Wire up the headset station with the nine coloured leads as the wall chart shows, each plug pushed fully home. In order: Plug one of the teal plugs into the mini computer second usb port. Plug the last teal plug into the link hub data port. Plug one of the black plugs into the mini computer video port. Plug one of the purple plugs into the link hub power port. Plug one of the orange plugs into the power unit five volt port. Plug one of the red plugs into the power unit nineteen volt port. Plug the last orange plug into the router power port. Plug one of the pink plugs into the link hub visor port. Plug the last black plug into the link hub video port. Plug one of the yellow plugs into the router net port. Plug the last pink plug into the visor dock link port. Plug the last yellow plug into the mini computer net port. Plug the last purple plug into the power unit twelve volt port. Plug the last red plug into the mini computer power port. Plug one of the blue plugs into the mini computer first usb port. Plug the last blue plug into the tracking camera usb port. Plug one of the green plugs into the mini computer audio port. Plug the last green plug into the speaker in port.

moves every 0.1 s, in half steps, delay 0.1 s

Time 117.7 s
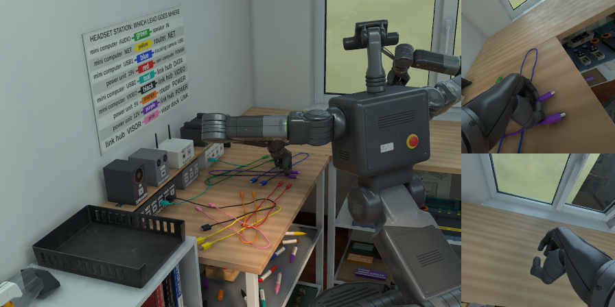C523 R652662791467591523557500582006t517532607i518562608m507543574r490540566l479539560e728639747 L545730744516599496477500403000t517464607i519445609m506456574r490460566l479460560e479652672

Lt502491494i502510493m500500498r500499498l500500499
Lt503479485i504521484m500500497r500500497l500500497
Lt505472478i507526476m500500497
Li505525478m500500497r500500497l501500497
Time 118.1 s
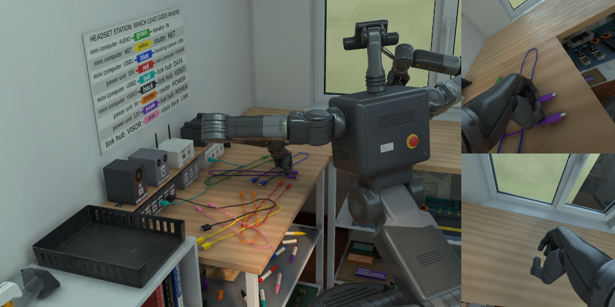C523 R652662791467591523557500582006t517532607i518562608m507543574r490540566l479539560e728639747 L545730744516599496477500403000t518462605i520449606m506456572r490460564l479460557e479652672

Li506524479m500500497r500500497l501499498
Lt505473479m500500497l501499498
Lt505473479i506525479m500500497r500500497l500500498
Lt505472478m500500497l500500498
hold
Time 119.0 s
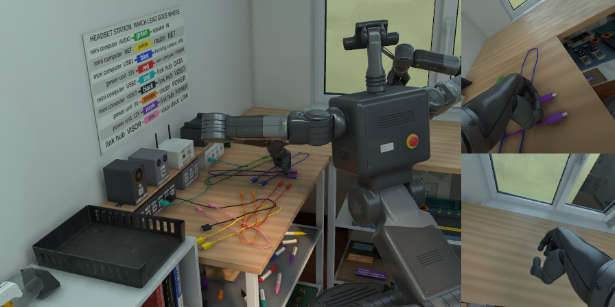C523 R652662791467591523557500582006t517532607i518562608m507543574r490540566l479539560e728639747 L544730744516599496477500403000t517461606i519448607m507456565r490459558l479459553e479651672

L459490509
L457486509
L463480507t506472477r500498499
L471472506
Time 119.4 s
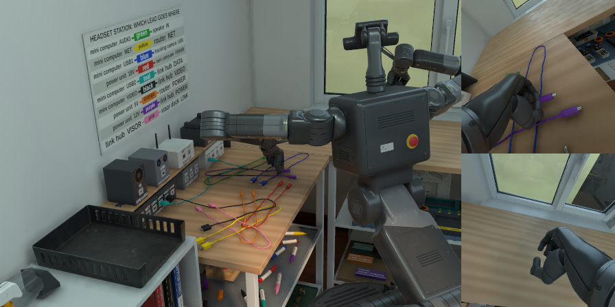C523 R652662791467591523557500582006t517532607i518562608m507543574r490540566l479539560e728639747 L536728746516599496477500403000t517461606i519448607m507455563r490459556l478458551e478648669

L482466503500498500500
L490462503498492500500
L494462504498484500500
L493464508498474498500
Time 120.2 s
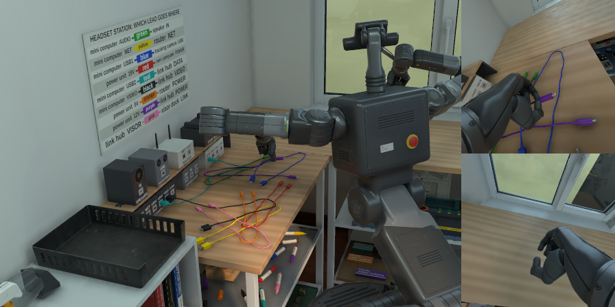C523 R652662791467591523557500582006t517532607i518562608m507543574r490540566l479539560e728639748 L530716749518598498500498400000t517461606i519448607m507455563r490457556l478458551e478643665

L485488517496460496500t504478484i505521484m500500501l500501501
L485492515496460496500t503480487i504519487
L485496515496458496500t503483489i504517489m500501502r500501502l501501502
L485496515498460498500t503485491i503514491m500501502
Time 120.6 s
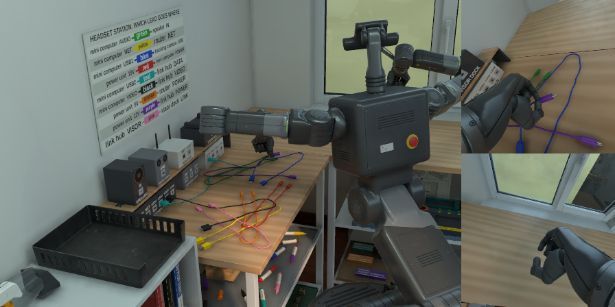C523 R652662791467591523557500582006t517532607i518562608m507543574r490540566l479539560e728639748 L527714752521598501527495404000t517462606i519448608m507455564r490457556l478459551e478643667

L483498515498460498500t503487493i503512493m500501503r500501502l501500502
L485498513498460496500t502490495i502509495m500500503r500501502l500500502
L485500511498460496500t501493497i501506497m500500503r500501503l500501502e506496527
L487498513500460496500t501494497i501505497m500500503l500501502
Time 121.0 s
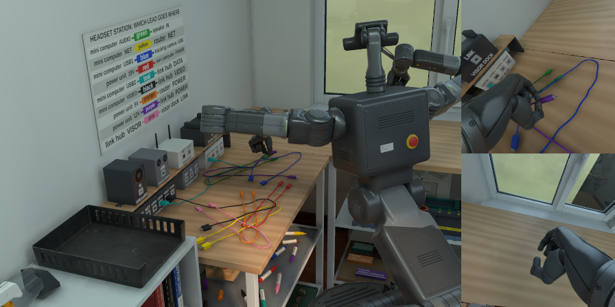C523 R652662792467591523557500582006t517532607i518562608m507543574r490540566l479539560e728639748 L524714756523597506555492417000t516463607i519448608m507456567r490459559l479459554e479644673

L487500513500460496500t502494497m500500503r500500502l501501502
L487502511498458496500r500500502
L485502511498458496500l500500501
L487502511500460496500
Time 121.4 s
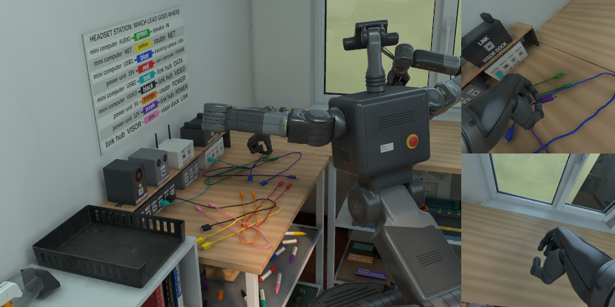C523 R652662792467591523557500582006t517532607i518562608m507543574r490540566l479539560e728639748 L521714759523597512576490436000t517463607i519448609m507456570r490459562l479460556e480644679

L487502511500460496500
L487502511500460496500
L487502511500460496500
L487502511502460496500
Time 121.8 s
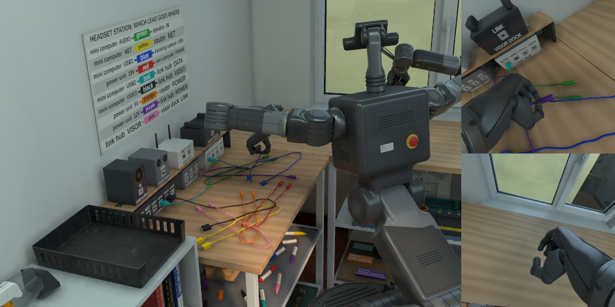C523 R652662792467591523557500582006t517532607i518562608m507543574r490540566l479539560e728639748 L519715761522596518589488456000t517463607i519448609m507456570r490459563l478460556e482645683

L487502511502460496500e512500529
L487504509502460496500e512500529
L487504509502460496500
L487504509502460496500
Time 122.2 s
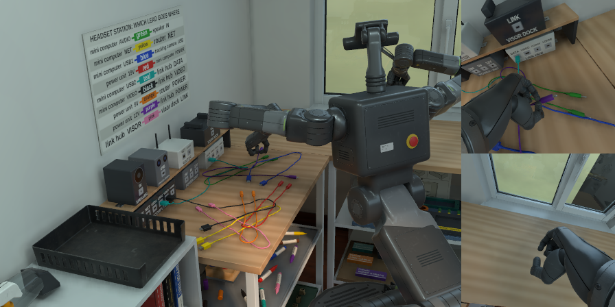C523 R652662792467591523557500582006t517532607i518562608m507543574r490540566l479539560e728639748 L516716764518595526598485485000t517463607i519448609m507456570r490459563l478460556e484646690

L485502511502460496500
L485504511502460496500
L487504511504460496500
L487504511504460496500
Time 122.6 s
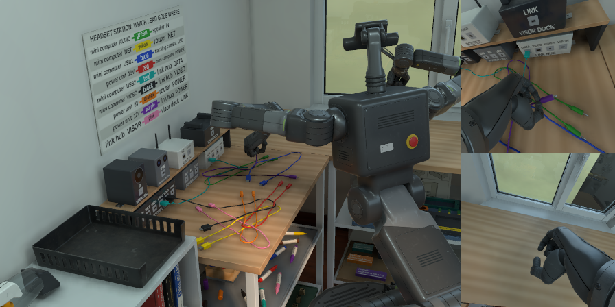C523 R652662792467591523557500582006t517532607i518562608m507543574r490540566l479539560e728639748 L513717767513594532598482512000t517463607i519448609m507456570r490459563l478460556e487648695

L487504511504460498500
L485504511504460498500
L487506509504460498500
L485506511504460496500
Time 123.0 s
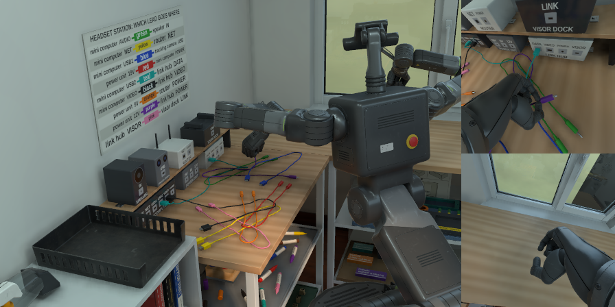C523 R652662792467591523557500582006t517532607i518562608m507543574r490540566l479539560e728639748 L510718770505593537590480538000t517463607i519448609m507456570r490459563l478460556e489650700

L485506511504460498500
L483506513504460498500
L485508511504458498500
L483506513506458498500
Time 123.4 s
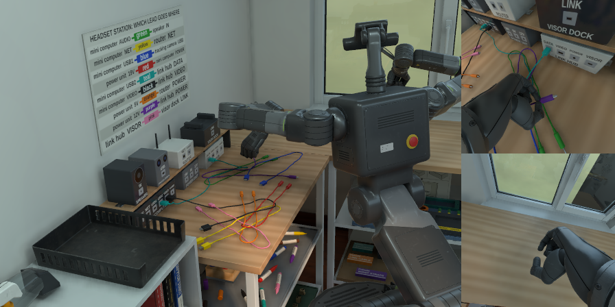C523 R652662792467591523557500582006t517532607i518562608m507543574r490540566l479539560e728639748 L507720773496592539576477561000t517463607i519448609m507456570r490459563l478460556e493653704

L481508513506460500500
L481508515506460500500
L479510514504460500500
L477510514504460500500
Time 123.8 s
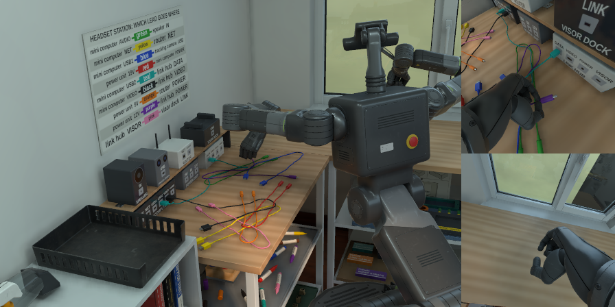C523 R652662792467591523557500582006t517532607i518562608m507543574r490540566l479539560e728639748 L503721775486591540559475577000t517463607i519448609m507456570r490459563l478460556e495655708

L473512516504462500500
L471514518504468500500
L467516518504478500500
L465516515
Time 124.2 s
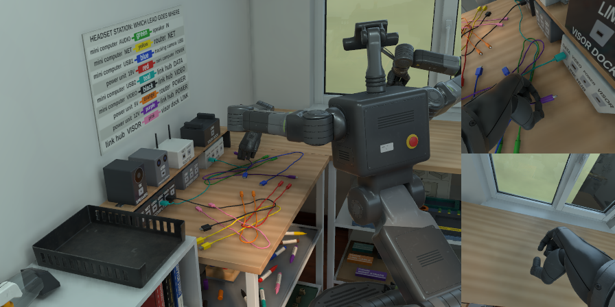C523 R652662792467591523557500582006t517532607i518562608m507543574r490540566l479539560e728639748 L497725779475590537535473590000t517463607i519448609m507456570r490459563l478460556e500659713

L469512514t502492496i502507496
L477506508
L488500503t502491495i501508495
hold
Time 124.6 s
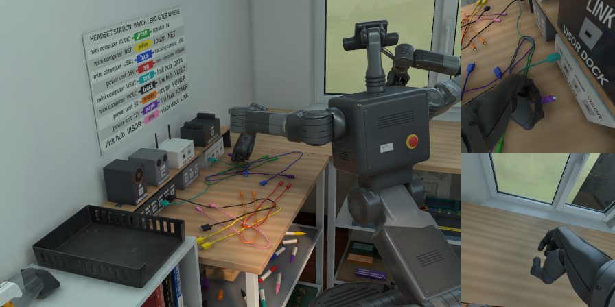C523 R652662792467591523557500582006t517532607i518562608m507543574r490540566l479539560e728640748 L491727782474589537533472590000t517463607i522448609m507456570r490459563l478460556e502660714

Lt502490494i499509494m500500499r500500499
Lt502490495i499508495l501500499
Lt501494497i499505497
hold
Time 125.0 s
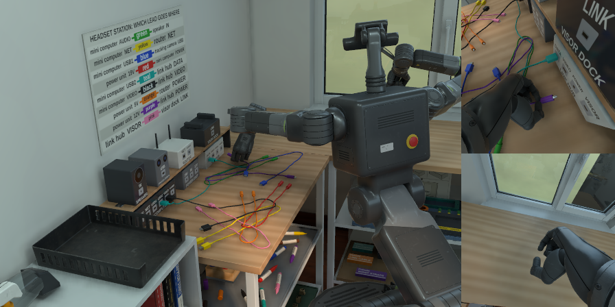C523 R652662792466591523557500582006t517532607i518562608m507543574r490540566l479539560e728640748 L491727782474589537533472590000t516463607i519448608m507456569r490459562l479460556e502660714

Lt502493496i501506496
Lt502492496i501507496m500500499
hold
Lt502491495i502508495r499500499l500499499
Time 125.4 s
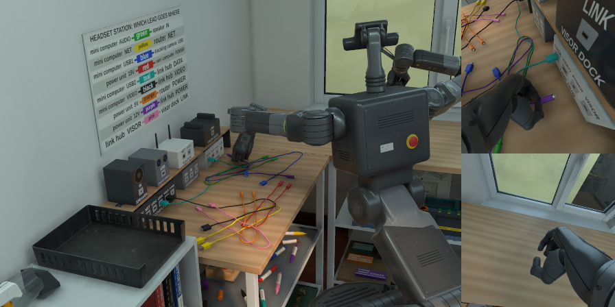C523 R652662792466591523557500582006t517532607i518562608m507543574r490540566l479539560e728640748 L491727782474589537533472590000t516463607i519448609m507456569r491459562l479460556e501660714

L500498498500498500500
Lt502490494i502509494m500500499r500499498
Re502488496 L498498498e512494503
L488498501500498500500t502488493i502510493m500500498l500500499
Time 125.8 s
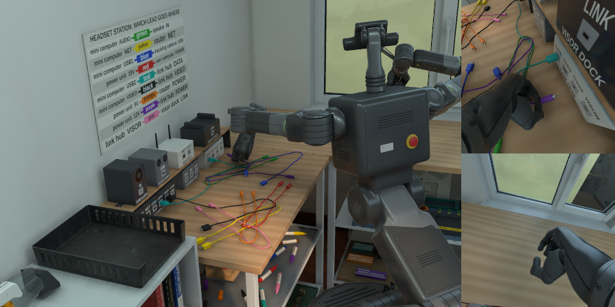C523 R652662792467591523557500582006t517532607i518562608m507543574r490540566l479539560e728639747 L491727782474589536532473591000t516463607i519448608m507456568r490458560l479459555e502659714

L477496506500496500500
L471504508500494500500t503487493i502511493r499500499l500500499
L471498512i502512492m500499499r499500498l500500499
L475496510502496500500t503486492m500499498
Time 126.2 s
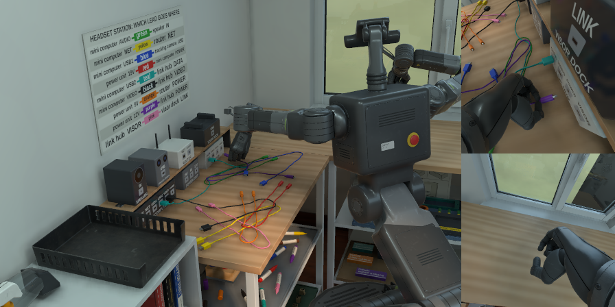C523 R652662792467591523557500582006t517532607i518562608m507543574r490540566l479539560e729638747 L487727783473589536530473591000t516463607i520448608m507456566r490458559l478459554e504659715

L484496505i503513491l500499499
L490496501t503485491r500499499
L494498500
Lt503484490i503514490m500500499r500499499l501500499
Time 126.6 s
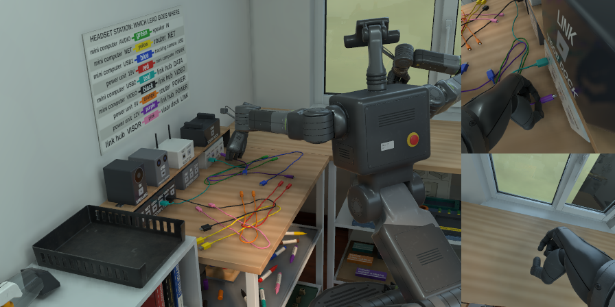C523 R652662792467591523557500582006t517532607i518562608m507543574r490540566l479539560e729638747 L484727785472589536528472592000t516463607i519448608m507455565r490458558l478459553e506659717

hold
L498498498
hold
hold
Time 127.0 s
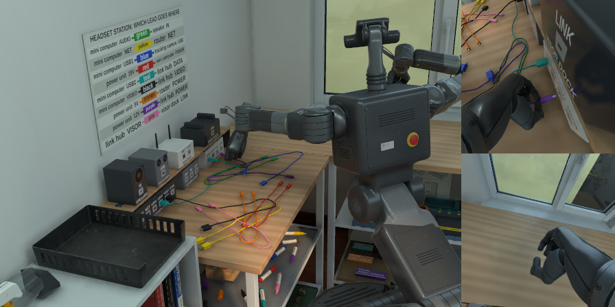C523 R652662792466591523557500582006t517532607i518562608m507543574r490540566l479539560e729638747 L484727785472589536529472592000t516463607i519448608m507455564r490457557l478459552e506659717

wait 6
L494496500
L490496501
L488496503
L492498503
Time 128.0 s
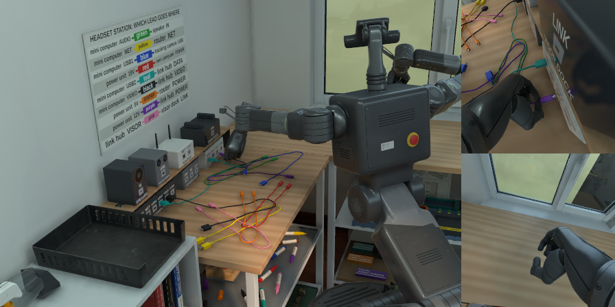C523 R652662792466591523557500582006t517532607i518562608m507543574r490540566l479539560e729638747 L483727785472589536529472592000t516463607i519448608m507455564r490457557l478459552e506659717

L492498501
L492498501t503487493i502512492m500500499r500500499l500500499
L492492499t503490495i502510494m500500501r500501500l500500501
L492486497i502509494m500501502r500501501
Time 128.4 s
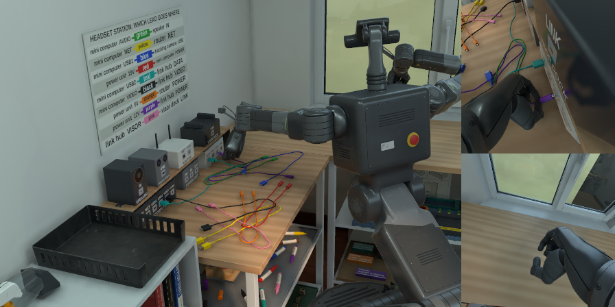C523 R652662792466591523557500582006t517532607i518562608m507543574r490540566l479539560e729638747 L482727786472589536529472592000t516462607i519448608m507455563r490457557l478459551e507659718

L492480495500500502500m500501503r500501503l501501502
L492478495t503489494i502510493m500501503l501501502
L492476497i502511493r500500502l501501502
L492478497502500502500t504488493m499500502
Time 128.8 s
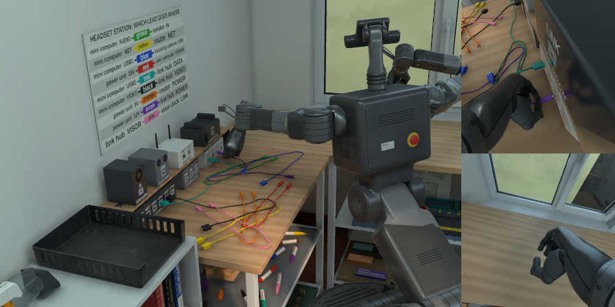C523 R652662792466591523557500582006t517532607i518562608m507543574r490540566l479539560e729638747 L482724786472589536529473592000t515462607i519448609m507457567r490459559l479460554e506658717

L492482499t504487493i502512492r500500501
Li502513491
Lt503486492i502514490
hold
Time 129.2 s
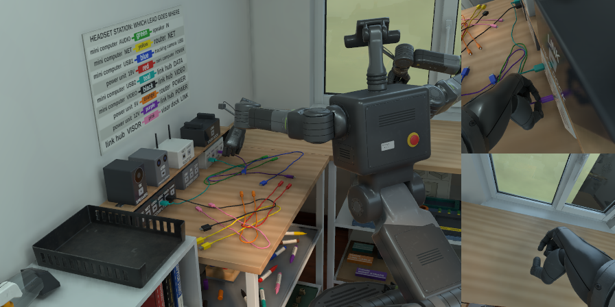C523 R652662792466591523557500582006t517532607i518562608m507543574r490540566l479539560e728638747 L482722786472589536530472591000t515462607i519447609m506456568r490459560l479460555e505657717

Lt504485491i503515489
hold
Lt504484490i503516488
L490494499
L484494499502500502500t504483489i503517487m500500499r500500499
L480494501502500506500
L478494502503500510500t505482488i504518486
L478494502503500510500
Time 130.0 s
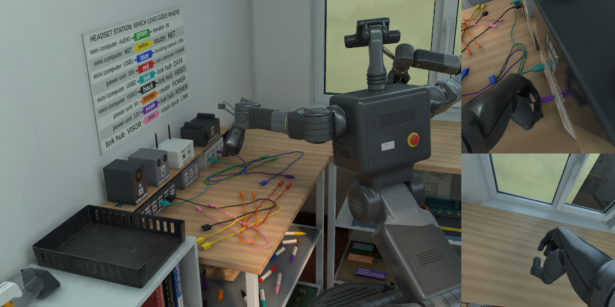C523 R652662791466591523557500582006t517532607i518562608m507543574r490540566l479539560e728638747 L481722786471589536530473591000t515462607i519447609m506456567r490459560l479460555e505657717

Lt505481487i504519485l500500499
hold
L486494501t505480486i505520484
hold
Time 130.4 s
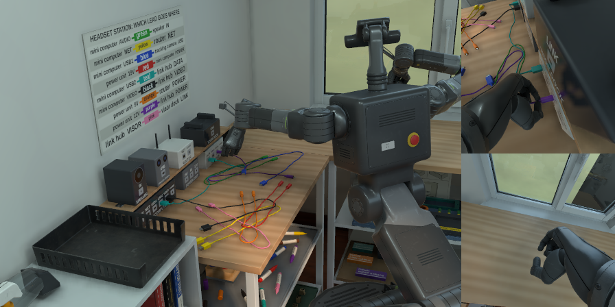C523 R652662792466591523557500582006t517532607i518562608m507543574r490540566l479539560e728638747 L480722786468587537532473591000t515462607i519447609m506456567r490459560l478460554e506657717

Lt506479485m500499499r500499499
Lt506478485i505521483l500499499
L486494499
L494496498t506477484i506522482
L502498496500500500500
Lt505483488i504515487m500501501r500501501l501500501
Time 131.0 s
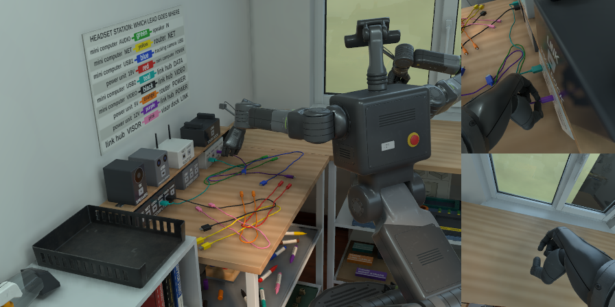C523 R652662792467591523557500582006t517532607i518562608m507543574r490540566l479539560e728638747 L480722786468587537532473591000t515462607i519447609m506456566r490458559l478459553e505657717

Lt503495496i501502495m500499503r500500502l501501504
L502496496t502505499i499492498m500501507r500503504l500500504
Lt502506500i499490499r500503504l500501505
Lt502507501i499490501r500502504l500502503
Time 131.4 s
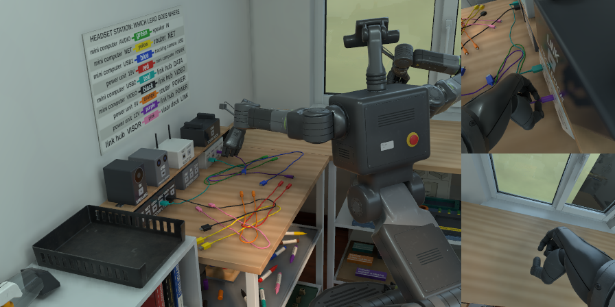C523 R652662792466591523557500582006t517532607i518562608m507543574r490540566l479539560e728638747 L481722786468587537531473591001t517465606i518442607m506457572r490461562l478460557e505657717

Lt500504501i499495501m500500502r500500502l501501503
Lt500501500i500499500r500499501
L500498498i500501500r500499501
L502490496r500499501
L508480495i500501500
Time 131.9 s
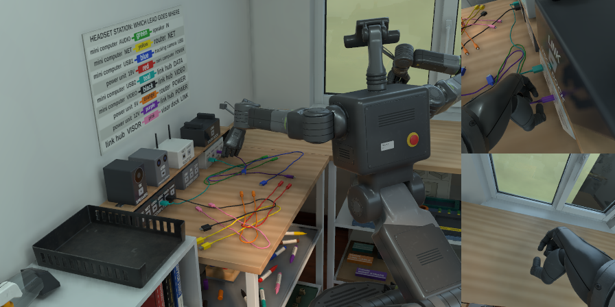C523 R652662792466591523557500582006t517532607i518562608m507543574r490540566l479539560e729638747 L481722786468587537532473591007t518469607i518437608m506457574r490460565l479461560e505657717

L517466491
L527460486500502500500
L534462478498508500500
L538472475498516498500
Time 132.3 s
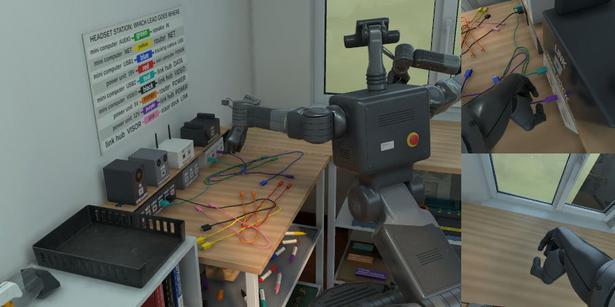C523 R652662792467591523557500582006t517532607i518562608m507543574r490540566l479539560e729638747 L484717784468587537532473591006t518469606i518437608m506457574r490460566l479461560e503654715

L536480475496526498500
L532484474496534498500
L528488474496540500500
L526490476496542500500
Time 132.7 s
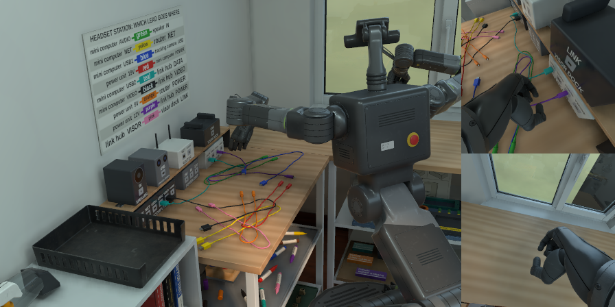C523 R652662792466591523557500582006t517532607i518562608m507543574r490540566l479539560e729638747 L492712780476588540549475584006t518469606i518437608m506457574r490460566l479461560e496650708

L524492478494542500500
L522492480494540500500
L520494477494540500500
L520494479496542500500
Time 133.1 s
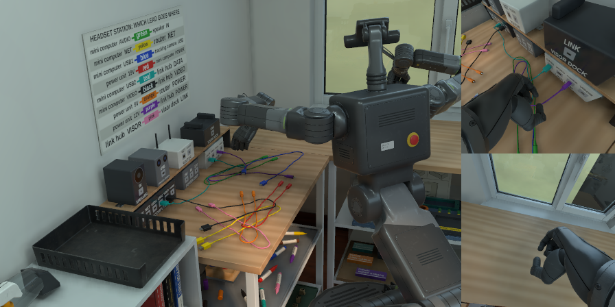C523 R652662792466591523557500582006t517532607i518562608m507543574r490540566l479539560e729638747 L497711776488590542571478567006t518469606i518437608m506457574r490460566l479461560e492648702

L518494479496542500500
L518494479496542500500
L515494481496540502500
L517494481496540502500
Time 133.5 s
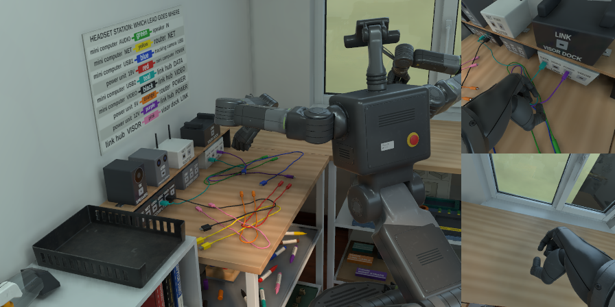C523 R652662792466591523557500582006t517532607i518562608m507543574r490540566l479539560e729638747 L502710772500591541587480545006t518469606i518437608m506457574r490460566l479461560e488646696

L515494481496542502500
L515496481496542502500
L515496483496540502500
L517496483496540502500
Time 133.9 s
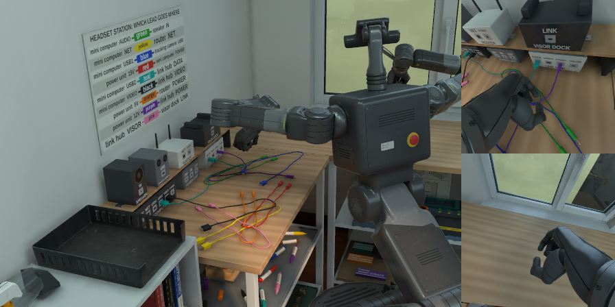C523 R652662792467591523557500582006t517532607i518562608m507543574r490540566l479539560e729638747 L505710768510592537596482519006t518469606i518437608m506457574r490460566l479461560e485645690

L515496483496542504500
L515496483498542504500
L515496483498540504500e486490467
L515496483498540504500e488490469
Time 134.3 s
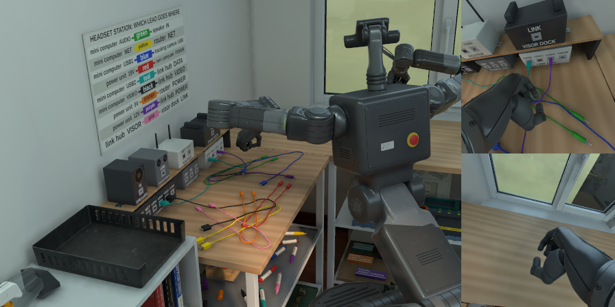C523 R652662792467591523557500582006t517532607i518562608m507543574r490540566l479539560e728638747 L509709765517594531598484492006t518469606i518437608m506457574r490460566l479461560e482644684

L515496483498540504500e488492467
L513498483498540504500
L515496483498540504500
L515498483498540504500
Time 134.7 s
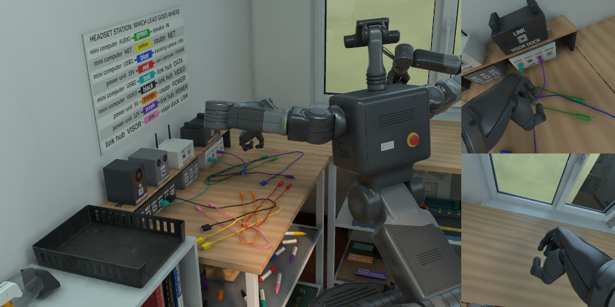C523 R652662792467591523557500582006t517532607i518562608m507543574r490540566l479539560e729638747 L512709762522595523593487465006t518469606i518437608m506457574r490460566l479461560e481643678

L515496483500542504500
L515498483500542504500
L515498483500540504500
L515498483500540504500
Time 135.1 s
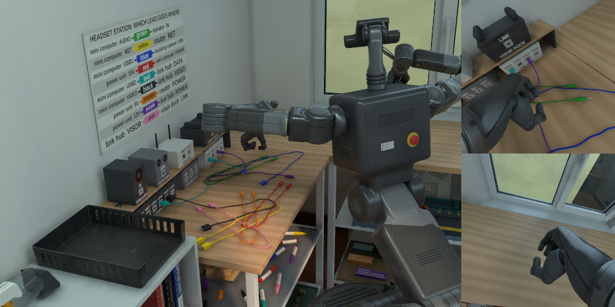C523 R652662791467591523557500582006t517532607i518562608m507543574r490540566l479539560e729638747 L515709759525596516580489441006t518469606i518437608m506457574r490460566l479461560e479643672

L515498483500540504500
L515500483500542504500
L515500483502542504500
L515498481502542504500e496494472
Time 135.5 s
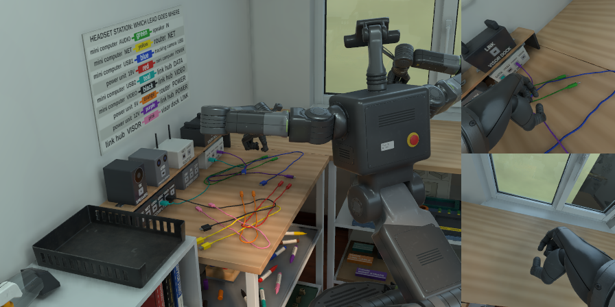C523 R652662791467591523557500582006t517532607i518562608m507543574r490540566l479539560e729638747 L518709755525596508560491421006t518469606i518437608m506457574r490460566l479461560e478643666

L517498481502540504500
L517498483502540504500
L517500483502540504500
L517500481502540504500
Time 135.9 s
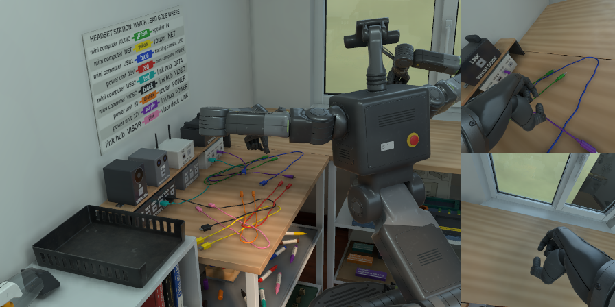C523 R652662791467591523557500582006t517532607i518562608m507543574r490540566l479539560e728638747 L522709752524597502536493407006t518469606i518437608m506457574r490460566l479461560e478643662

L518500479504540504500
L520500479504540502500
L520502479504540502500
L520502479504542504500
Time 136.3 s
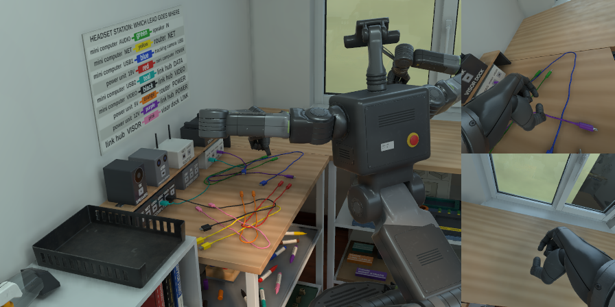C523 R652662791467591523557500582006t517532607i518562608m507543574r490540566l479539560e728638747 L525710748521598498510496401006t518469606i518437608m506457574r490460566l479461560e478643658

L522504478504542504500
L522504478504540502500e500494494
L524506476502540502500
L526506474504540502500
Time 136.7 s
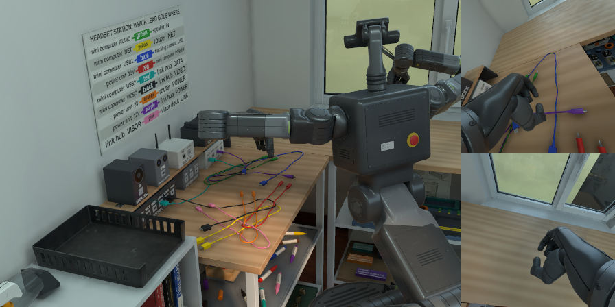C523 R652662791467591523557500582006t517532607i518562608m507543574r490540566l479539560e728638747 L530711744518598495482499402006t518469606i518437608m506457574r490460566l479461560e478642657

L530510468504536502500
L531516464504528500500
L528524468502516500500
L522530476
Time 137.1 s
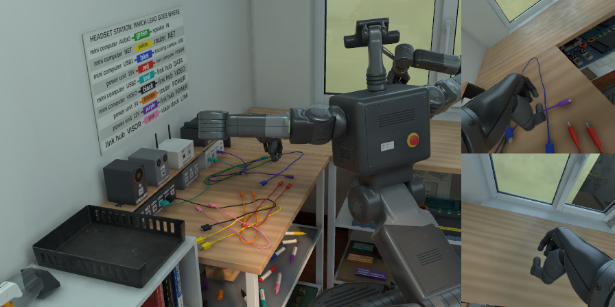C523 R652662791467591523557500582006t517532607i518562608m507543574r490540566l479539560e728638747 L535713737515599494460500408006t518469606i518437608m506457574r490460566l479461560e477644655

L513524485
hold
hold
L500498500
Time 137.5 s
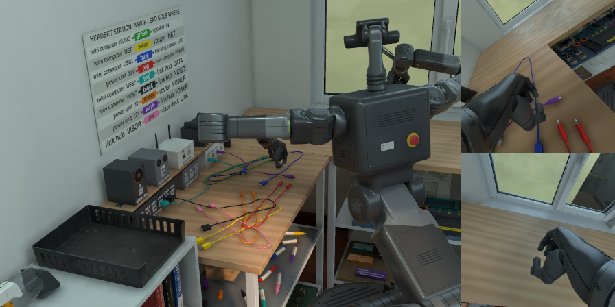C523 R652662791467591523557500582006t517532607i518562608m507543574r490540566l479539560e728638747 L538717735515599494459500409006t518469606i518437608m506457574r490460566l479461560e477645655

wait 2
L504510500500502500500
L508524501
L508536501498504500500
L506540502498506500500
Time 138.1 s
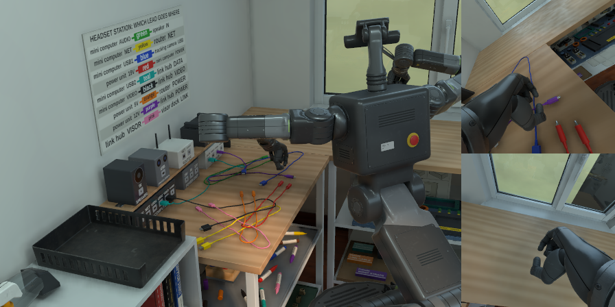C523 R652662791467591523557500582006t517532607i518562608m507543574r490540566l479539560e728638747 L539721735515599493458500409006t518469606i518437608m506457574r490460566l479461560e477647658

L504534502
L504528500e501504516
L504522496
L504520496
